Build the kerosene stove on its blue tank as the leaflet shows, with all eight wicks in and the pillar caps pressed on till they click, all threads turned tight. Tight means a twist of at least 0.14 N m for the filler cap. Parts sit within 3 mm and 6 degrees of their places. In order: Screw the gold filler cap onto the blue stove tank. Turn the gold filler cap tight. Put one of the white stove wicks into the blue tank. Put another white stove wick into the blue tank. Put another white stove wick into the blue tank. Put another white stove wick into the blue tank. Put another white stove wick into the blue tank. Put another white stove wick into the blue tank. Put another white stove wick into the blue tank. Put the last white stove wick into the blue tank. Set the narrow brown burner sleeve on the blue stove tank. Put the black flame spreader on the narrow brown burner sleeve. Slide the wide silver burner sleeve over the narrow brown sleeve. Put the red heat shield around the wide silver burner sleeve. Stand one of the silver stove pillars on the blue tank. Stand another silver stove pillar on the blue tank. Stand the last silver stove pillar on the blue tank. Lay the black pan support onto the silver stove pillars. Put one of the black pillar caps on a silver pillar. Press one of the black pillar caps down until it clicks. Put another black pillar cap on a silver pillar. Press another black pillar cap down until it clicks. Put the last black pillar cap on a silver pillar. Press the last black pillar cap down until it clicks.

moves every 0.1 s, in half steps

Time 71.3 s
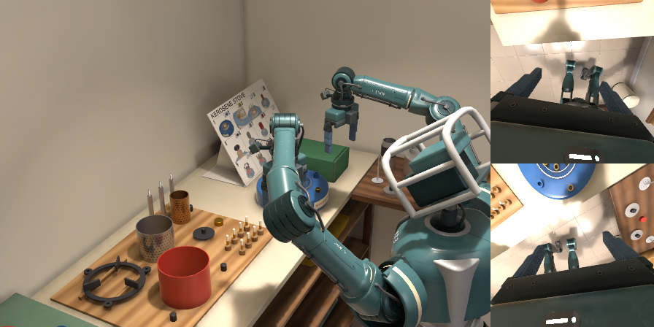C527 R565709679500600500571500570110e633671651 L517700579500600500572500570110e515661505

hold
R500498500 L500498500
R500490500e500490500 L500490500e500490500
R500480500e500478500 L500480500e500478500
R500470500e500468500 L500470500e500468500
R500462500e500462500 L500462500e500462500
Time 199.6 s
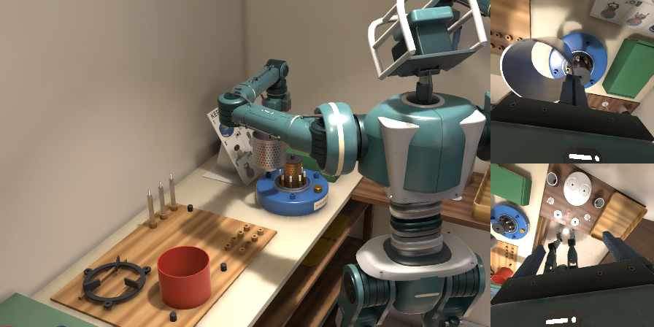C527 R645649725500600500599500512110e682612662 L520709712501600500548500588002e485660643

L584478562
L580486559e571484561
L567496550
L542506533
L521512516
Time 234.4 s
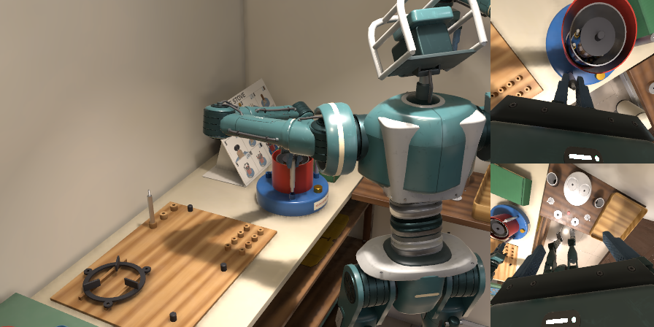C527 R645649725500600500599500512110e682612662 L530730689492595530596500528015e475663629

L500530500
L500528500
L500516500
L500506498
hold
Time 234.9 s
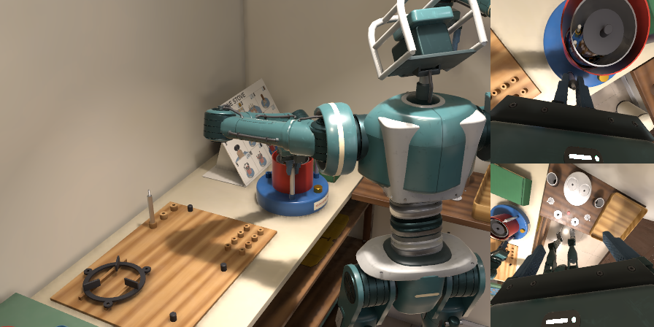C527 R645649725500600500599500512110e682612662 L529736689492595531596499528015e475665629

hold
L500500500
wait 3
L500500500500500500519
hold
hold
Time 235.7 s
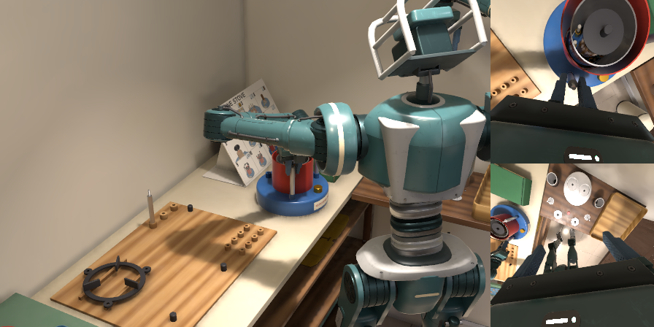C527 R645649725500600500599500512110e682612662 L529736689492595531596499528022e475665629

hold
hold
hold
L500492500
L500474500
L498450500
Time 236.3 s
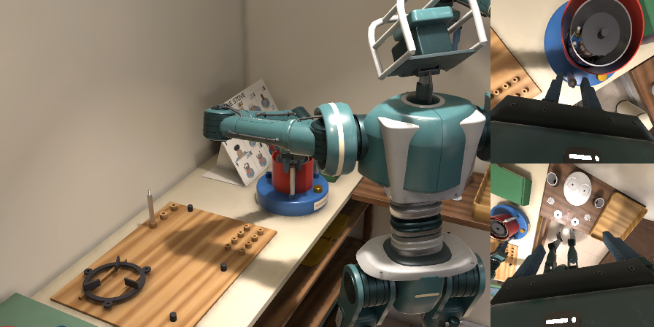C527 R645649725500600500599500512110e682612662 L529733689492595531596499528034e475664629

L494432499
L476430495498496500500
L443446489496490499500
L411466484496484499500
L394486481496478499500
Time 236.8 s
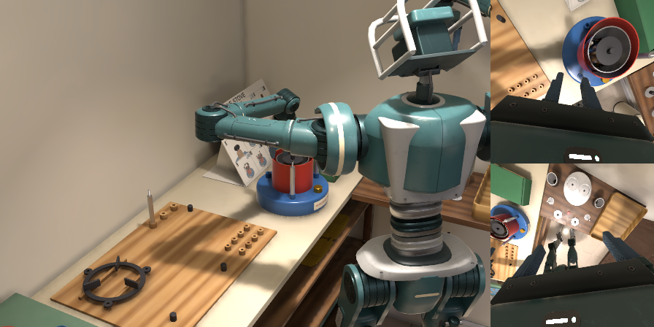C527 R645649725500600500599500512110e682612662 L515718687490595528593499536034e471660619

L387500482496476499500
L386510479496476499500
L388514480496476499500
L388516480495476497500
L390516480495476497500
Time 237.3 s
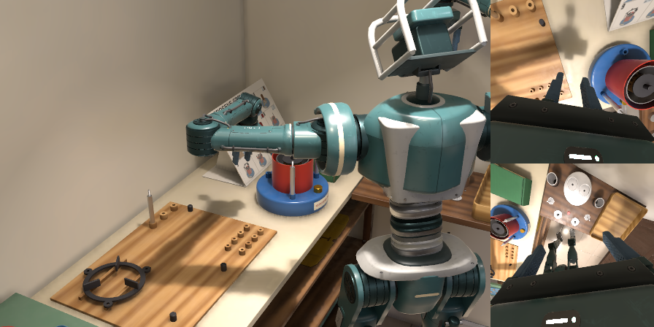C527 R645649725500600500599500512110e682612662 L485721682486597521583499556034e466661601

L388518480496476499500
L390518480496476499500
L390516480496476497500
L390516480496478497500
L390516480498478498500
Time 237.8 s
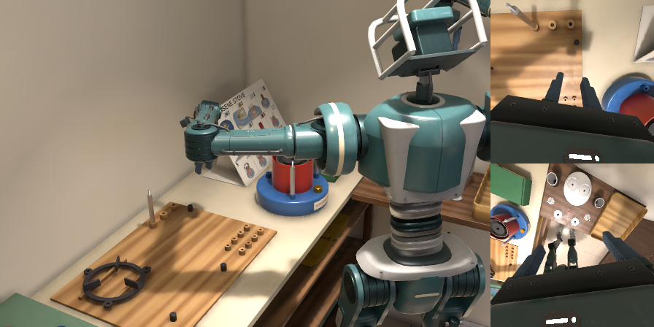C527 R645649725500600500599500512110e682612662 L455725677485598515569500573034e466662595

L390516480498476498500
Re500500500 L390518478496476497500e501496516
L392520480496476497500
L391518482498476500500
L400526482498480500500
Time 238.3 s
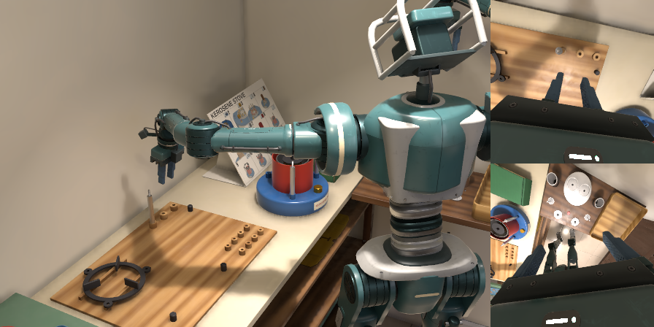C527 R645649725500600500599500512110e682612662 L425731672485598509551500586034e466662600

L413530485498488500500
L435542489
L464560495
L488568500
L500556500
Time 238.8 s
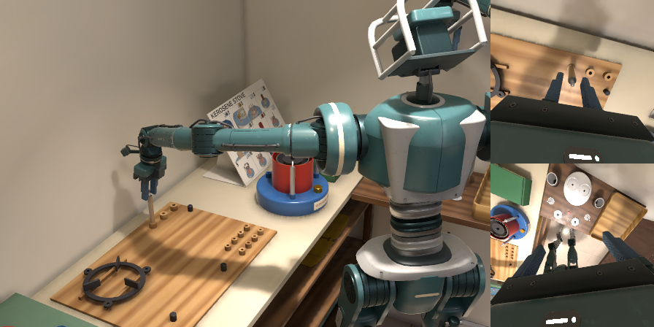C527 R645649725500600500599500512110e682612662 L414745670485599508548500588034e468667611

L502536500
L502520500
L500510500
hold
hold
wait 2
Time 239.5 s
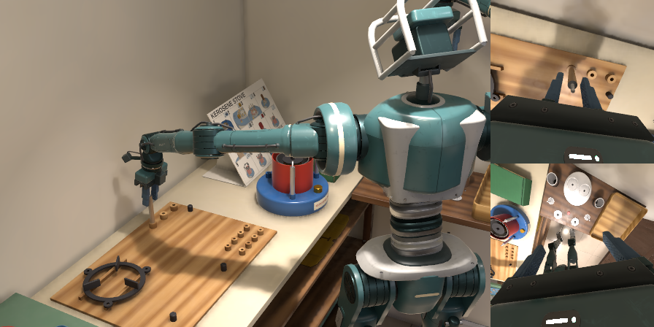C527 R645649725500600500599500512110e682612662 L414749670485599508548501588034e469670612

hold
L500500500500500500466
hold
hold
hold
hold
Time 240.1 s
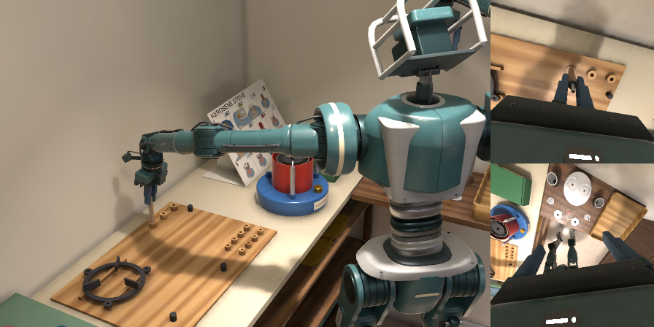C527 R645649725500600500599500512110e682612662 L414749670485599508548500588015e469670612

hold
L500494500
L500478500
L504462503
L511454506
L527454516500496500500e493474486
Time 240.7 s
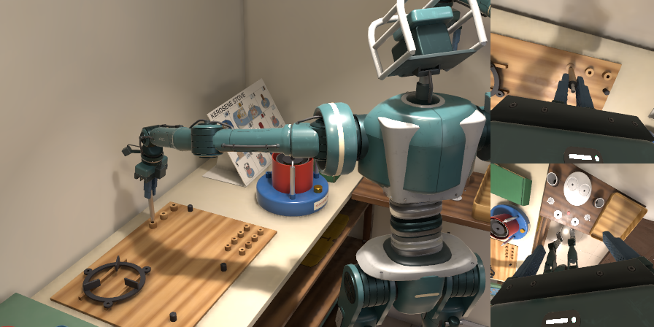C527 R645649725500600500599500512110e682612662 L415742670485599508548500588015e468667610

L555460533500488500500
L578466546500480500500
L589474553500478500500
L593478555502476500500
L595484558502476498500
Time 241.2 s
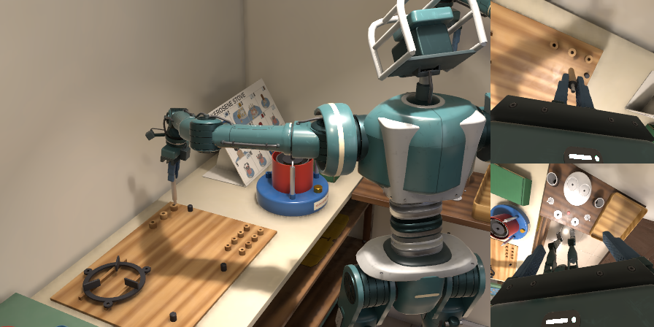C527 R645649725500600500599500512110e682612662 L435733682483598505533500594015e468663610

L595484558500476498500
L595486558500476500500e511488547
L595488558500474500500
L595490556500474500500
L595490556500476500500
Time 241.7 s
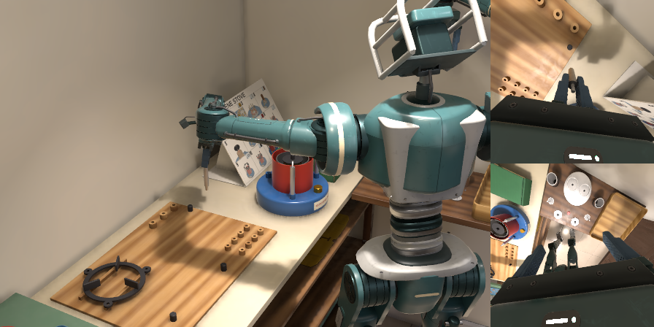C527 R645649725500600500599500512110e682612662 L458730696483599502513500599015e472661623

L595490558502476500500
L595490558502476500500
L595490556500476500500e540494567
L597488556500476500500e549490569
L595488556502476500500e553494570
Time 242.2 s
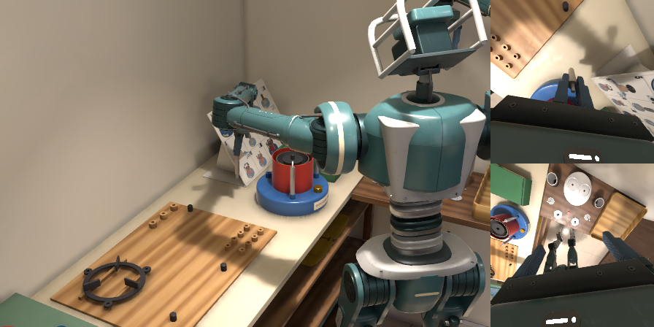C527 R645649725500600500599500512110e682612662 L486727712483598498488500599015e482660640

L593490555502476500500e558500567
L593490555502478500500e566500568
L580492547500484500500
L558494534
L535496521
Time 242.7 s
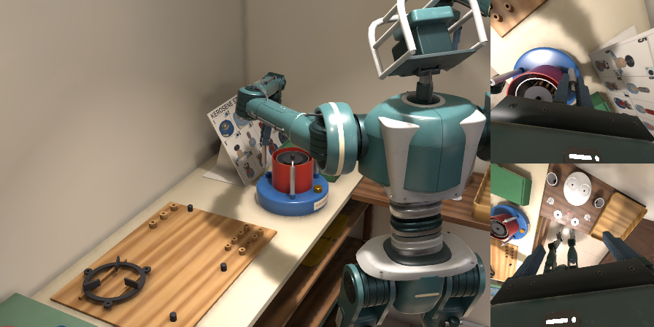C527 R645649725500600500599500512110e682612662 L508725724483598495472500596015e498660655

L518498512
L509498506
hold
L500498500500498500500
hold
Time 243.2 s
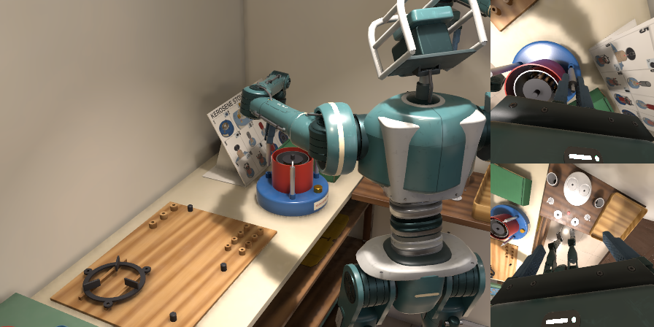C527 R645649725500600500599500512110e682612662 L511725726483598495472500596015e500660657

hold
hold
L498514502
L498528502500500498500
L498532502
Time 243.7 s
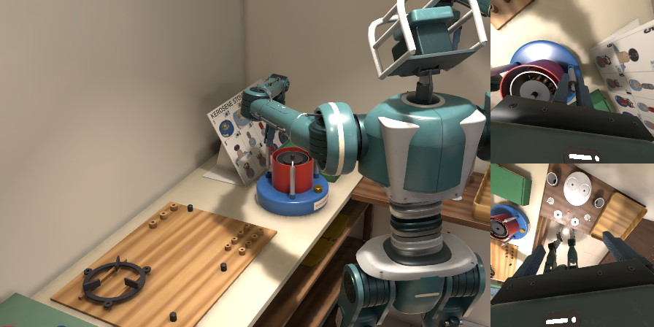C527 R645649725500600500599500512110e682612662 L511729726484599495472500596015e501662657

L498528500
L500524500
L500524500
L500524500
L500524500
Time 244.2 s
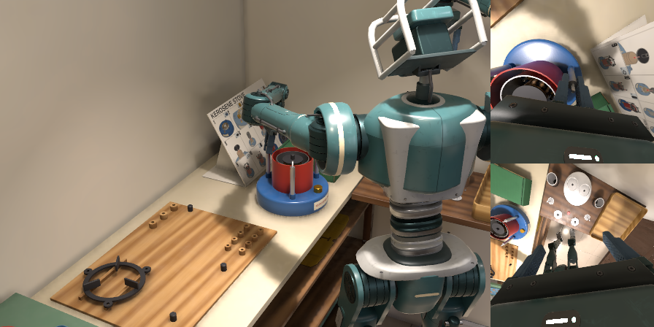C527 R645649725500600500599500512110e682612662 L510735726484599495472500596015e501666657

L500514500
hold
hold
L500502500500500500511
hold
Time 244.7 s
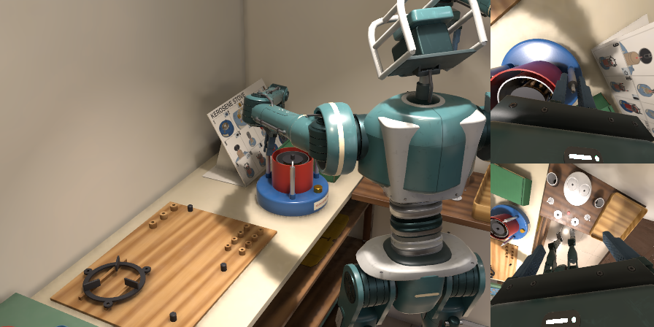C527 R645649725500600500599500512110e682612662 L510737726484599495472500596024e502667658

hold
hold
L500488500
L500468500
L498444498e489466494
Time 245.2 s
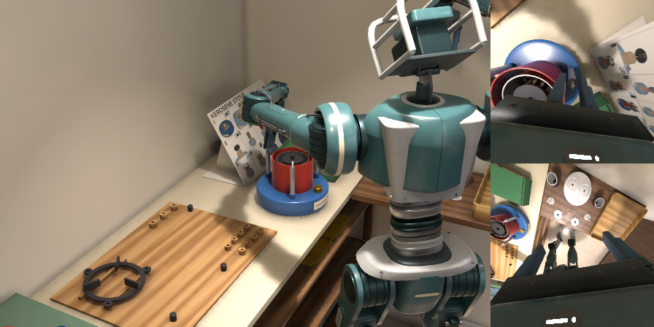C527 R645649725500600500599500512110e682612662 L510732726484599495472500596026e501665657

L497426495e487458491
L485426481500502498500e470460478
L471448460500506498500
L452476435500508498500
L442500421500512498500
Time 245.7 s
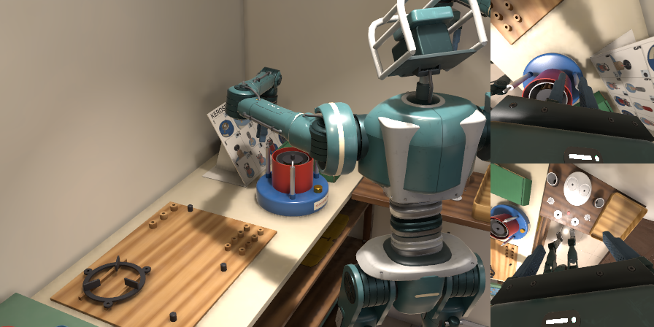C527 R645649725500600500599500512110e682612662 L503719716485599497476499597026e490657649

L439516416499514496500
L438524414499516496500
L438526414499516496500
L438528414498516498500
L439528416498514498500
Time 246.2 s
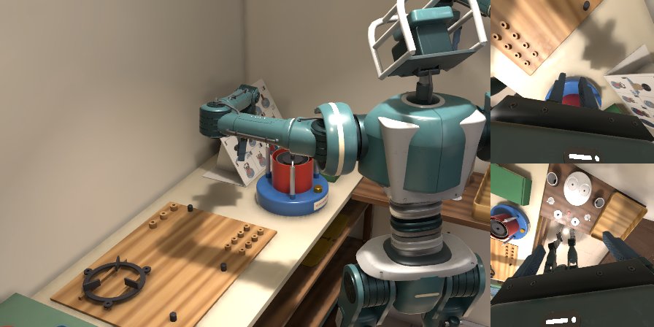C527 R645649725500600500599500512110e682612662 L486725693488599499491500600026e473660625

L441528417499514496500
L440526414501516496500
L438526414499516496500
L440526414499514496500
L440528414498514498500
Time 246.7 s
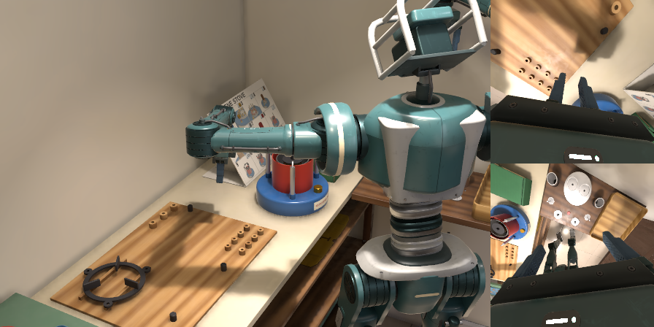C527 R645649725500600500599500512110e682612662 L469732671491600501505500600026e466662600

L440528414498516498500
L439526416499516496500
L438526414501514496500
L440526414500514498500e512500429
Re500502500 L440528414498516498500e513504435
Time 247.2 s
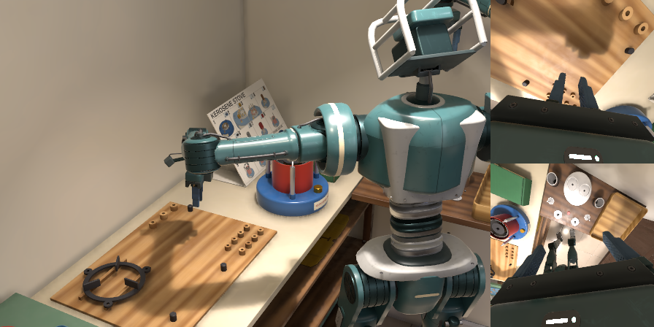C527 R645649725500600500599500512110e682612662 L453739648494600502519500598026e467662578

L439526416499516496500e516504442
L440526414499514496500e514500450
L440528414498514498500e515500456
L440526414498516498500
L440526414498516498500
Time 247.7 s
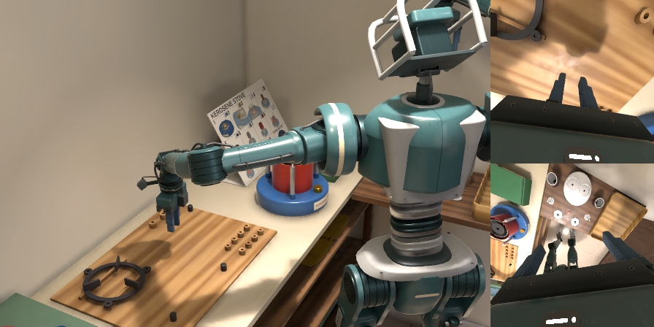C527 R645649725500600500599500512110e682612662 L436746625497600502532499595026e471662565

L438526414498516498500
L438526414498516498500
L440526414499516496500e506510491
L440526414498516498500
L441526419498514498500
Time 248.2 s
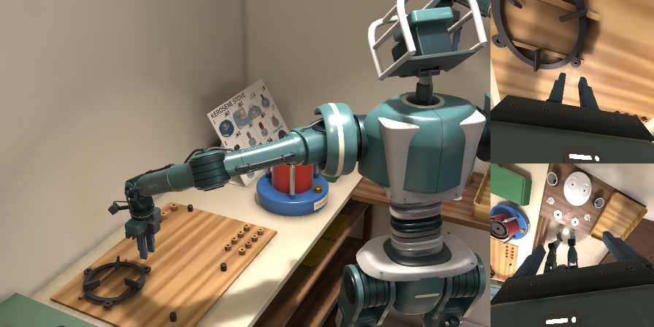C527 R645649725500600500599500512110e682613662 L419754602500600501545499589026e472664562

L443524419498510498500
L450518433500506500500
L464512454
L479508473
L489504485
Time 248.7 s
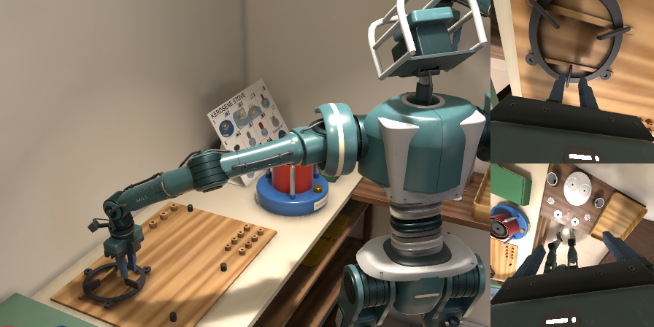C527 R645649725500600500599500512110e682612662 L409758589501600501548499587026e471667566

L495502493
hold
hold
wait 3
L498516500
L498528502e490500531
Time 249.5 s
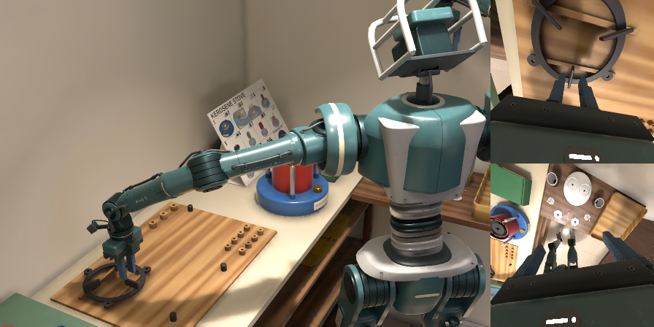C527 R645649725500600500599500512110e682612662 L409759588501600500548499587026e471668567

L495532503e480482559
L496530501498498502500e479476575
L498530500e484492570
L500524502e492506549
L500518500
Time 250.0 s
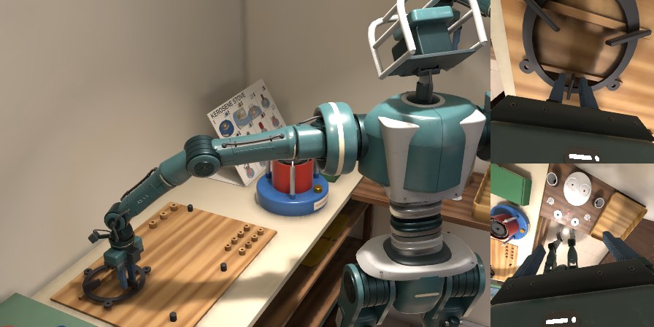C527 R645649725500600500599500512110e682612662 L408767589500600499548501588026e467665583

L500510502
hold
hold
hold
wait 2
L500500498500500500474
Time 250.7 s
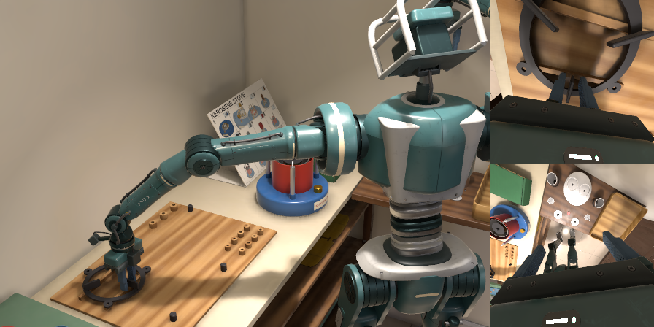C527 R645649725500600500599500512110e682612662 L408768589500600499547500588026e466666585

hold
L500500500
hold
hold
hold
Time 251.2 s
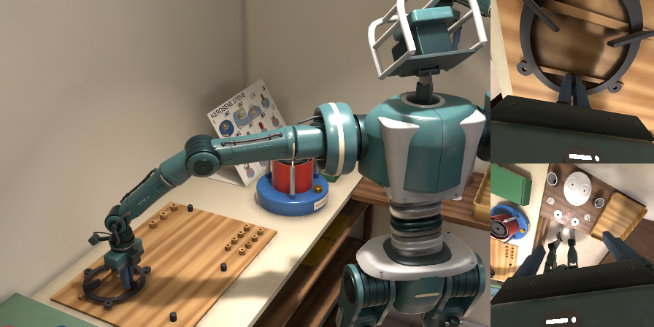C527 R645649725500600500599500512110e682612662 L408768589500600500547500588006e466666585

L502490500
L505474503
L518464514500500500500e509470436
Re500498500 L536458532e515464434
L553456549e518460440
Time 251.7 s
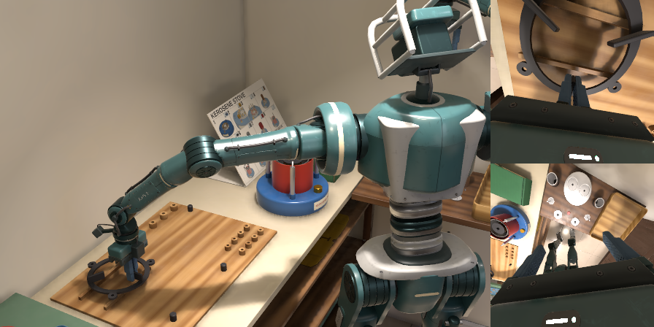C527 R645649725500600500599500512110e682612662 L413762592501600499547500588006e468661573

L565454562502502502500
L574456570
L579460575502502500500
L581466575
L581466573502502500500
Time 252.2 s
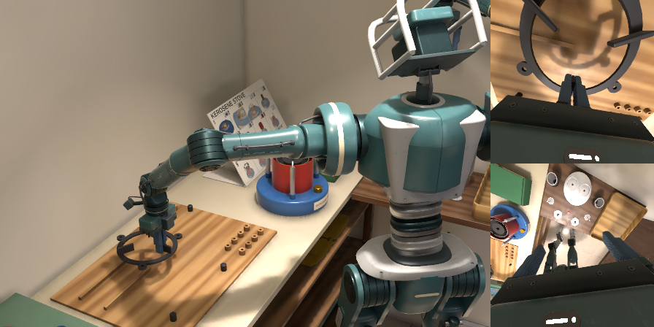C527 R645649725500600500599500512110e682612662 L433751610500600499549501587006e472652564

L581466573
L581466575
L581468573500502500500
L581468575
L583468576502502500500
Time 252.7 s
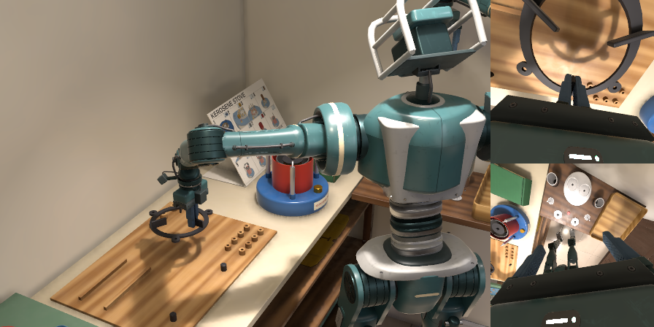C527 R645649725500600500599500512110e682612662 L452744627500600499550501587006e471651567

L583468576e488522530
L581468573e486526538
L581468573502502500500e485530546
L581468573
L581468573
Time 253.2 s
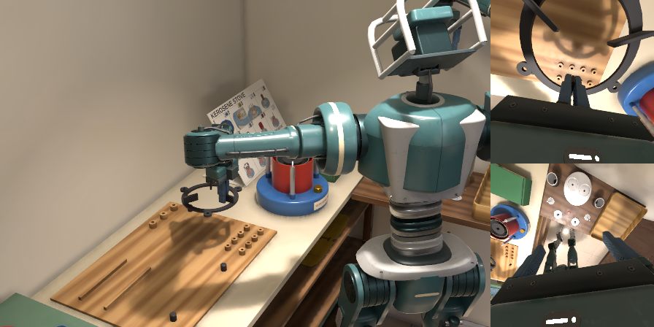C527 R645649725500600500599500512110e682612662 L475735647500600500551500586006e467658578

L581468573500502500500
L581468575
L581468575502502500500
L583466576502502500500
L583466574502504500500
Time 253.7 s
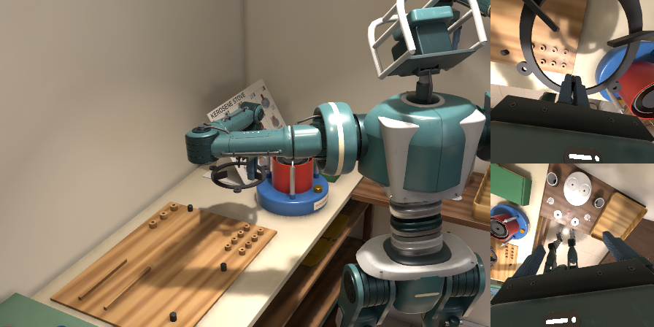C527 R645649725500600500599500512110e682612662 L499726668500600499552501585006e467666601

L581468573
L581470573e528508604
L583470574
L581472573502502502500
L583476574
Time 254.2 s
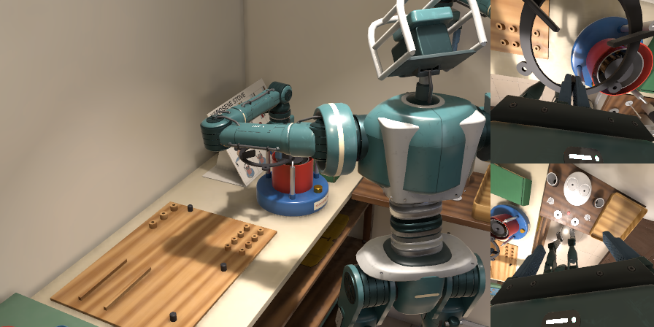C527 R645649725500600500599500512110e682612662 L521719688500600499554501584006e475670629

L583482574502502500500
L581492573
L571502565
L547514542
L522520521
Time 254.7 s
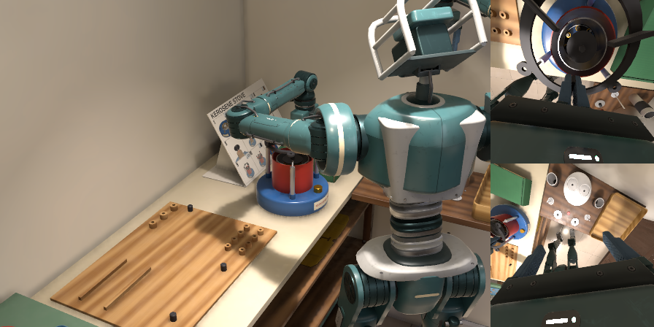C527 R645649726500600500599500512110e682612662 L541718705500600499555501584006e491672649

L507516507
L503506505
hold
L502500500
L500498498502500502500
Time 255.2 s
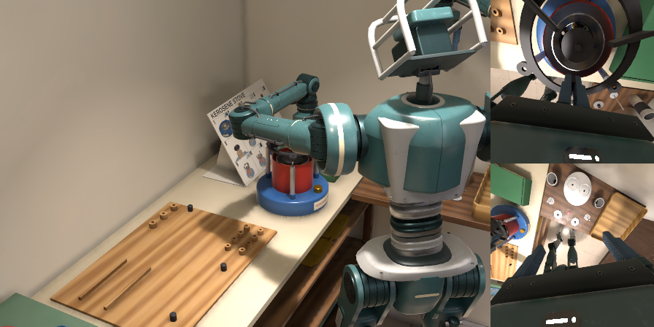C527 R645649725500600500599500512110e682612662 L542721706500600500554500584006e493673650

hold
hold
hold
L498506500500502500500
L498514500
L498518500500502500500
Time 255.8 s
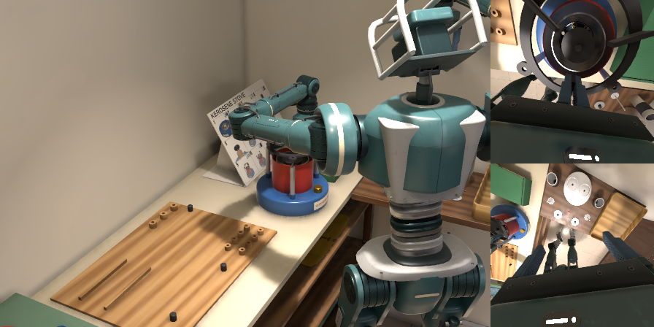C527 R645649725500600500599500512110e682612662 L542722706500600500555500583006e492674650

L500518500e497502495
L500518500502500500500e498502498
L500516500e498504498
L500516500e498506498
L500514500
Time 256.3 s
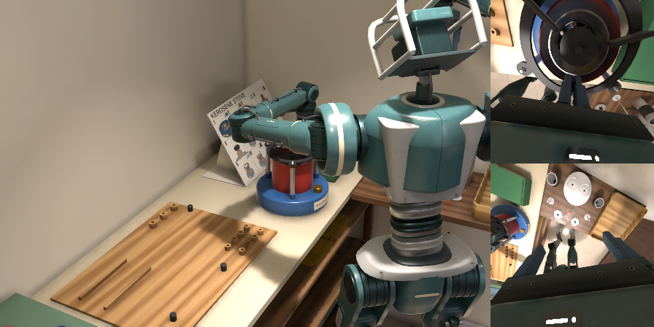C527 R645649725500600500599500512110e682612662 L542728706501600500555499583006e492675649

L500508500
L500502500
hold
hold
L500502498500500500528
hold
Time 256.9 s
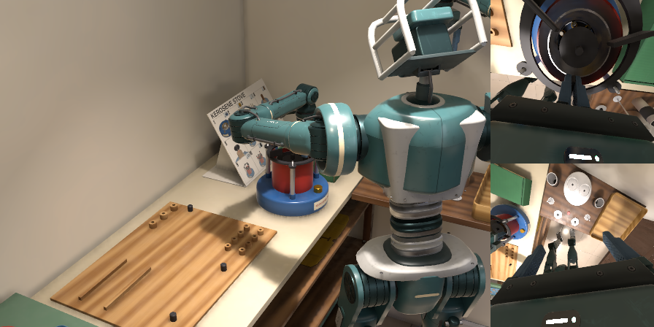C527 R645649725500600500599500512110e682612662 L542729706501600500555499583006e492676649

hold
L500500500
hold
hold
L500488500
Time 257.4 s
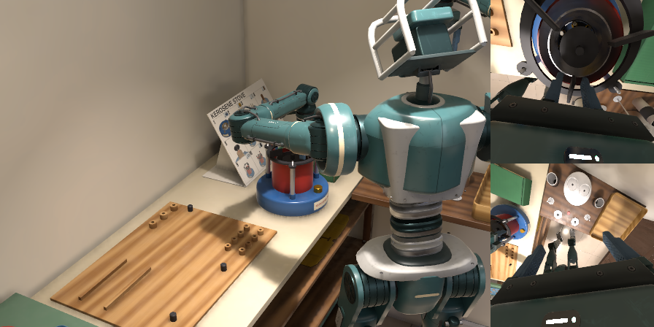C527 R645649725500600500599500512110e682612662 L542729706501600500555499583034e492676649

L498468500
L486448499
L468434496
L442440493502498502500
L414462489501498504500
